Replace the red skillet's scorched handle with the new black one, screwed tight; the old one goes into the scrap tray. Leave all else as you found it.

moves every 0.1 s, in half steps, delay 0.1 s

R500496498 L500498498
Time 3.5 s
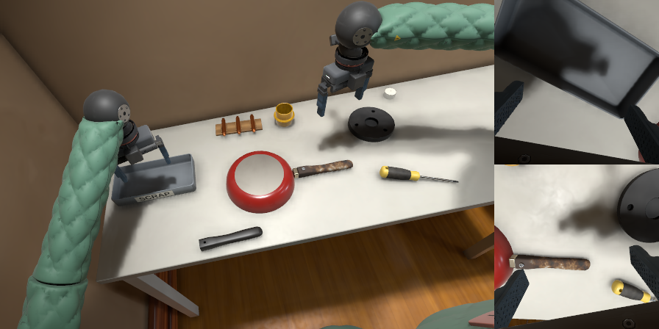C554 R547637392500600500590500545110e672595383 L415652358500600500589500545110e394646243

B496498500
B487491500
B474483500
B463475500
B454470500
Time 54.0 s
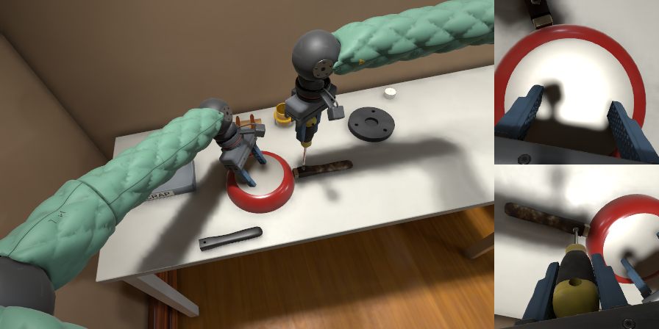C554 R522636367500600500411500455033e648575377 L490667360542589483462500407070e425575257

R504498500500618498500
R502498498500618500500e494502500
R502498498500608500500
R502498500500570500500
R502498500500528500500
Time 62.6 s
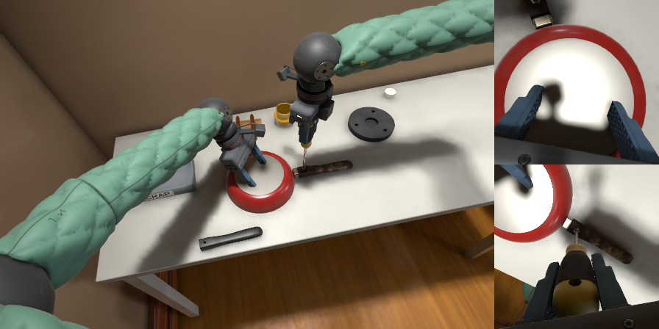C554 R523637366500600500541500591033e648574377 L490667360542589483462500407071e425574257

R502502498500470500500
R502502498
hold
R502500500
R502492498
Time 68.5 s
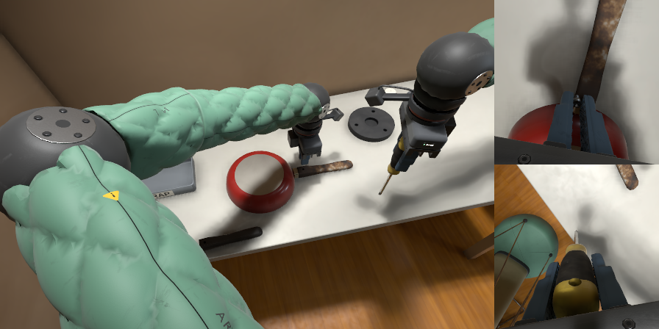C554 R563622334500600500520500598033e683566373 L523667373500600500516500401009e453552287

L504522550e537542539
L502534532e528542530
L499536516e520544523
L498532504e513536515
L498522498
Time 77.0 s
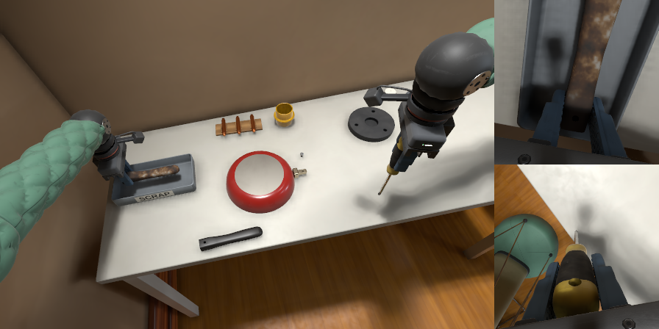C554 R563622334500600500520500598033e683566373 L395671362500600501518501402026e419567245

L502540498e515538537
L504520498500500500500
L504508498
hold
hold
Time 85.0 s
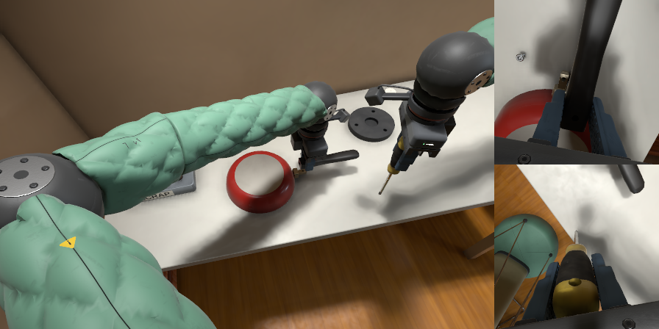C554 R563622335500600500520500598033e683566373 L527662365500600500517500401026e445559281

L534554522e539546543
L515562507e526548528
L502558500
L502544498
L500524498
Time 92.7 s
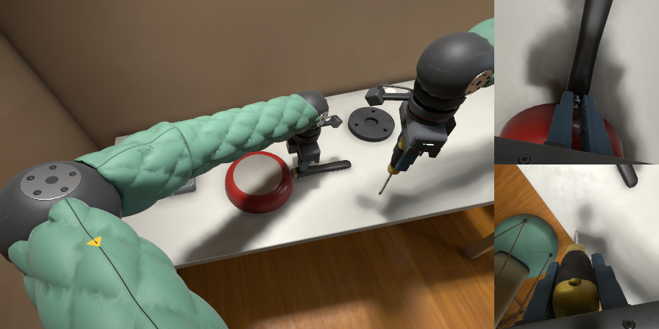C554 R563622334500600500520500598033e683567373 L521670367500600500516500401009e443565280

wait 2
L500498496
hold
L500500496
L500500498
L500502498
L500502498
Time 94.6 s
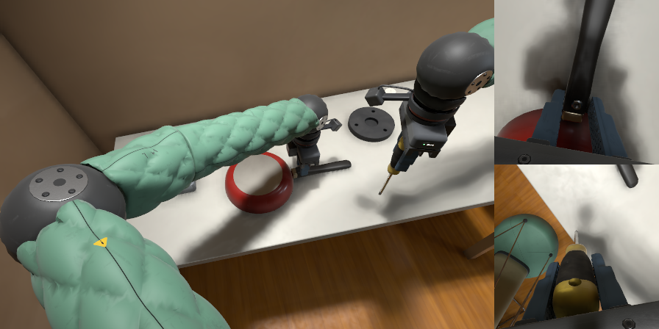C554 R563622335500600500520500598033e683567372 L521673367500600500516500401027e443567280

L500492496
L500484496
L498472496500500500505
L496462496500498498500e498488496
R494498500 L488454495502494494510
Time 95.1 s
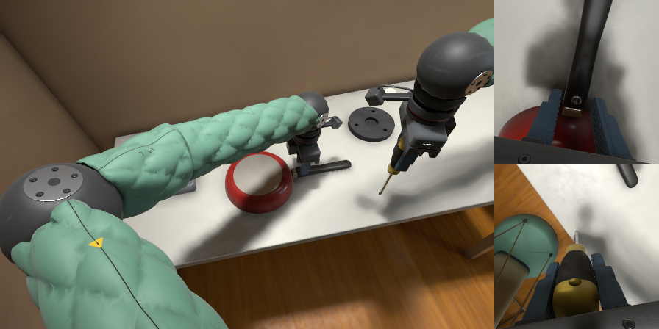C554 R563622334500600500520500598033e683567373 L521668366501600500516500401032e442564279

R485496509 L477452494503488488500
R465496521 L461458491506480477509
R445496536 L447470488508472469500
R426498552e439502513 L435482487511468465510e431542411
R411498567 L429486487515464461500e432546403
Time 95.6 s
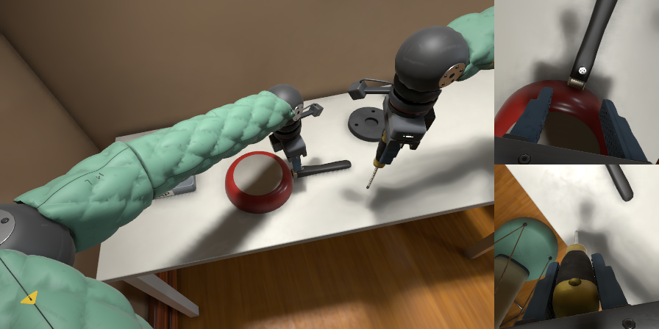C554 R553622342500600499520500598033e674567374 L511660365520598508534500406061e429567262

R403496574 L427484489519462460508
R401496574 L427486487521462460500
R407498571 L433488491522464466500
R415508567e416508504 L439500493520468470500e468550418
R434518553 L456514495516476479500
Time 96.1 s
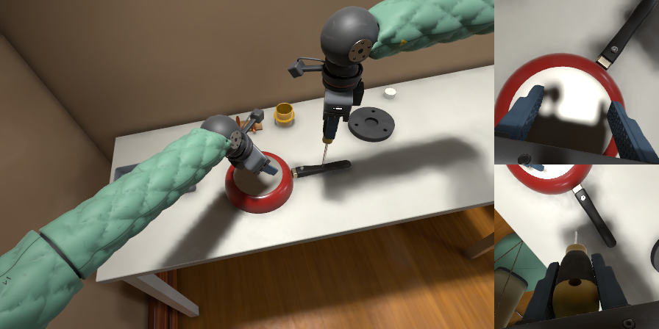C554 R528623361501600499520500598033e654567377 L493658363543584534563500422069e414578234

R455522538 L472524498513484487500
R476524524 L488528499508492493500
R493520509 L498522498504496498500
R500514502 L502514498
L504506498500500500500
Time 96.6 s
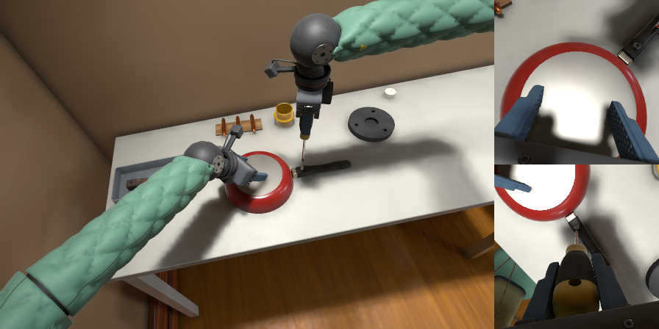C554 R521629367500600500520500598033e648570377 L488664362545578543569500427069e412583228

hold
hold
hold
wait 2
R508496501 L506496500
R510496501 L508496501
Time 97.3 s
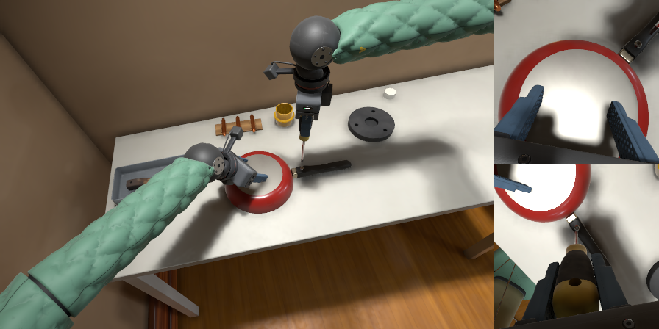C554 R521629366500600500520500598033e648570377 L488664362545578543569500427069e412584228

hold
hold
hold
R502506498 L502498498
R502514498 L502500498
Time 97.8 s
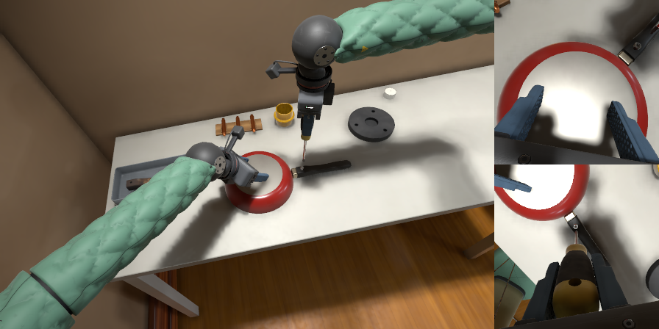C554 R522630367500600500520500598033e648570377 L489664363545578543569500427069e413584229

R502518500 L502506498
R502518500 L504508498
R502516500 L504510496
R504512498 L504508496
R504506498 L502506496
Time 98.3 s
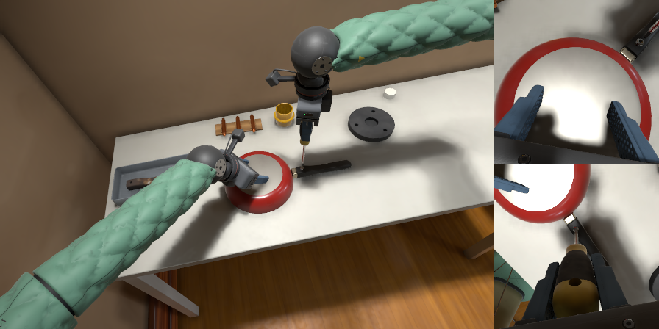C554 R522635367500600500520500598033e648573377 L489667362545578543569500427069e413585229

R502502498 L502508496
R502500500
R502502500
R502504500
R502504500
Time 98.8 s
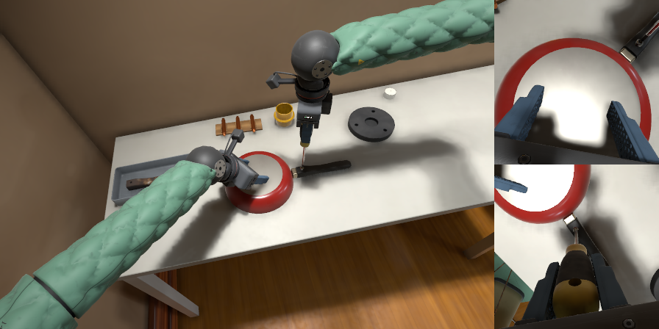C554 R522636367500600500520500598033e648574377 L489667362546578543569500427069e413585229

R502506500
R502510500500508502500
R502510498502546502500
R502510498502586502500
R502510498500608500500e492510501
R502510500500614502500e494508500
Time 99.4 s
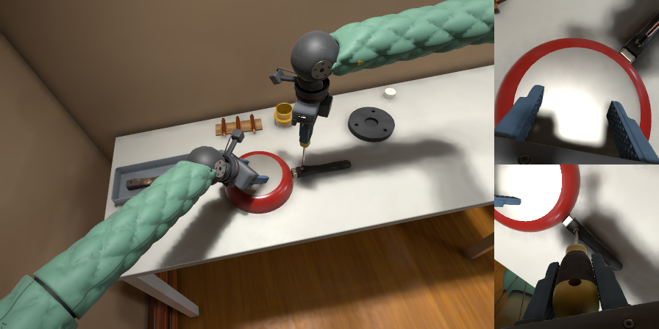C554 R522636366500600500556500583033e647574377 L489667362546578543569500427069e413586229

R502510498502614502500
R502510498502614502500
R502510500500614500500
R502510500500616502500
R502510500502614502500e494508500
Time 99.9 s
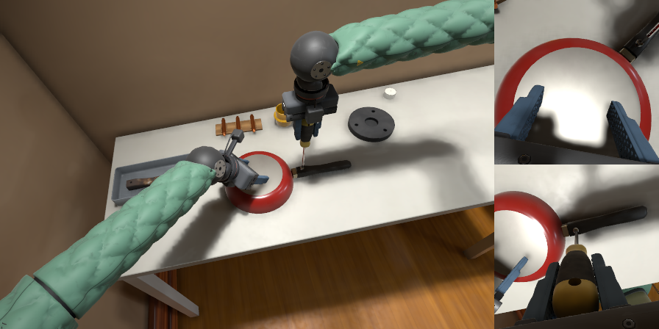C554 R521636367501600499600499497033e647575377 L489667362546578543569500427069e413586229

R502510500502616500500
R502510500502614500500
R502510500502612500500
R502510500502612502500
R502510500502614502500e496508500
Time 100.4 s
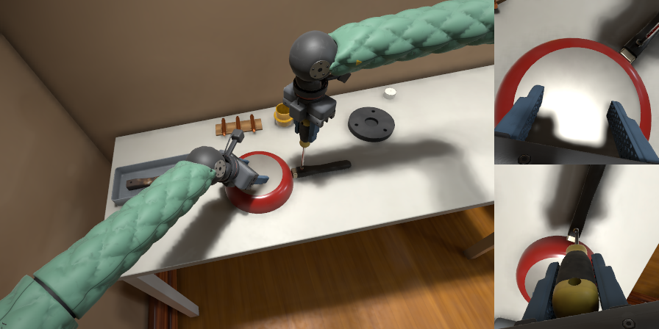C554 R521636367501600499550499414033e647575377 L489667362546578543569500427069e413586229

R502510500502614502500 Le505500516
R502510502502616500500
R502510502502612500500
R504510502502612500500
R504510502504616500500
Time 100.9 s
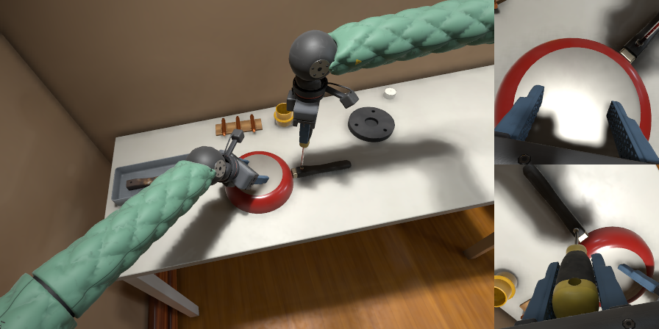C554 R521636367500600499454499411033e647575377 L489667362546578543569500427069e413585229

R504510502504614500500
R504510502504614500500e496506500
R506510502502612500500
R506510502502614500500
R506510500502614498500
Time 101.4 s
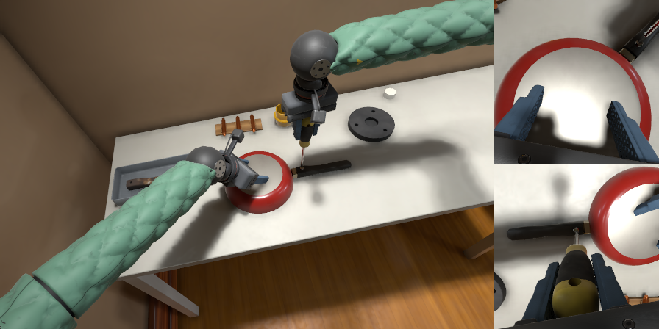C554 R521636367499600499400499492033e648576377 L489667362546577543569500427069e413585229

R504510500502614498500
R504510500502608498500
R504510500502570500500
R506510500502526500500
hold
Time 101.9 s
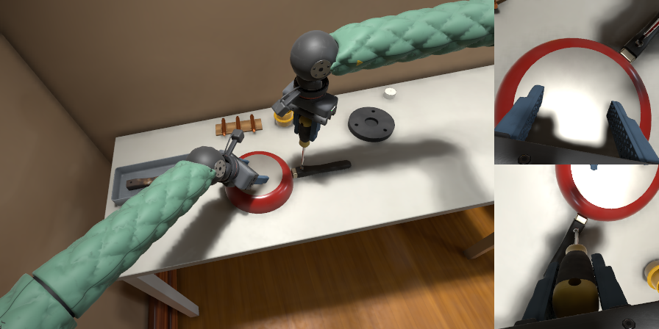C554 R521636367500600500424500566033e648577377 L489667362546577543569500427069e413585229

R504510500
R504508500
R504490500
R504472500500494500500e492488501
R502470500500456500500e490486501
R502480498500412500500e490494501
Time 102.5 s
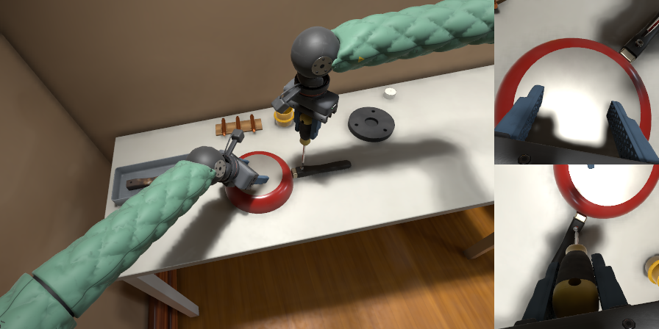C554 R521632367500600500418500557033e648574377 L489667362546578543569500427069e413584229

R502494498500388500500e490504499
R502494498500384500500
R502494498500384500500
R500492498500384500500
R502496498500386500500
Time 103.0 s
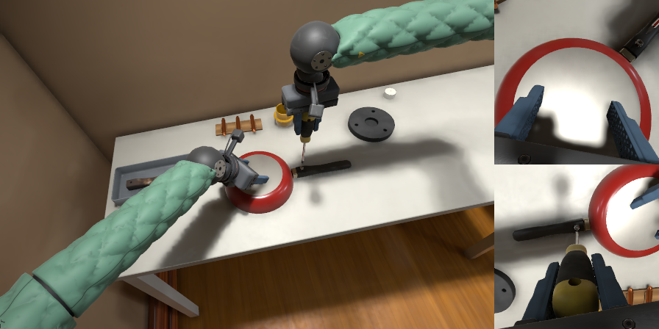C554 R521632367500600500409500459033e647574377 L489667362546578543569500427069e413584229

R502496498500384500500e494504500
R502496498500382500500
R502494498500382500500
R504498498500384500500
R504494498500382500500
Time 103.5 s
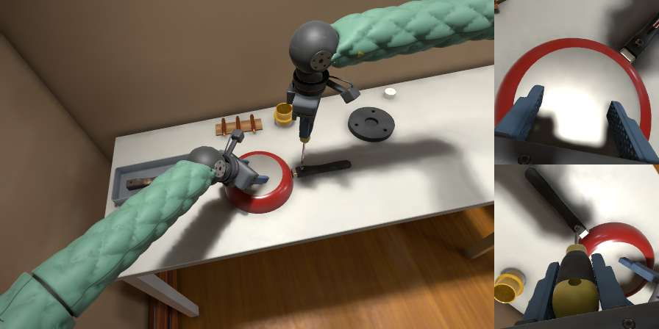C554 R521631367500600500488500401033e647574377 L489667362546578543569500427069e413584229

R504494498500384500500e494502500 Le505508516
R502494498500384500500 Le505520512
R504496498500382500500
R504494498500382500500
R504494498500382500500
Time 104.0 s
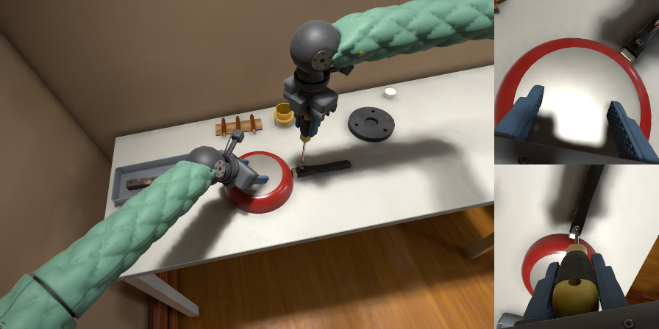C554 R521631366500600501580500440033e647574377 L489667362546578543569500427069e413585229

R504494500500386500500e494504500
R504494500500384500500
R504494500500382500500
R504498498500384498500
R504494500500384498500
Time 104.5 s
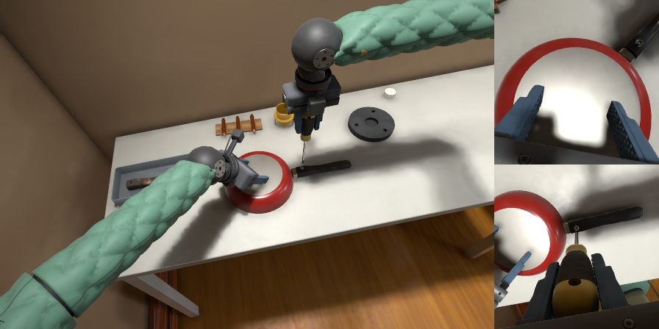C554 R522630366500600500592500538033e648573377 L489667362546578543569500427069e413584229

R502494500500382500500
R504496500500392500500e494502500 Le505510516
R504496500500430500500
R502496500500472500500
hold
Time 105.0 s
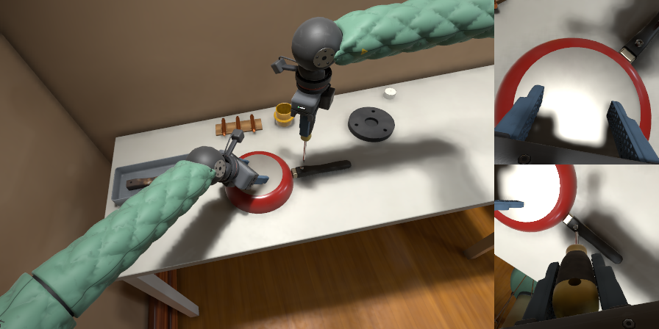C554 R522629367500600500544500590033e648573377 L489667362546578543569500427069e413584229

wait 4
R504498500
R504502500
R502504498
R502506498
R502508500
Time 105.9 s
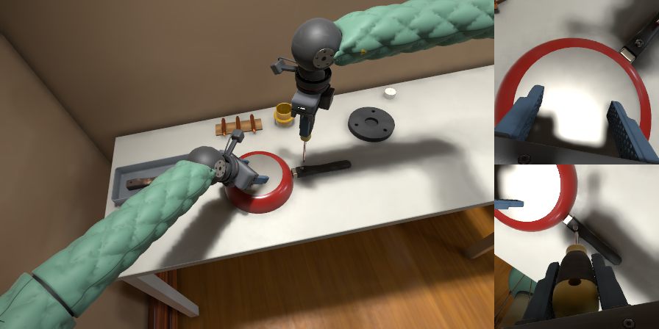C554 R522631367500600500544500590033e648574377 L489667362546578543569500427069e413584229

R502510500
R502510500
R502508498500498500500
R502508500
R500508500
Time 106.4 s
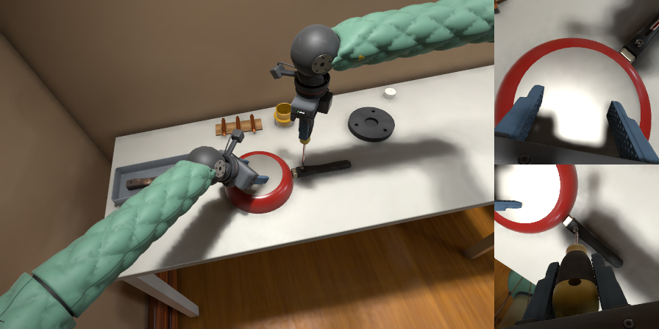C554 R521634367500600500543500590033e647575377 L489667362546578543569500427069e413584229

R502510500
R502508498
R502508498
R502508498
R502508500
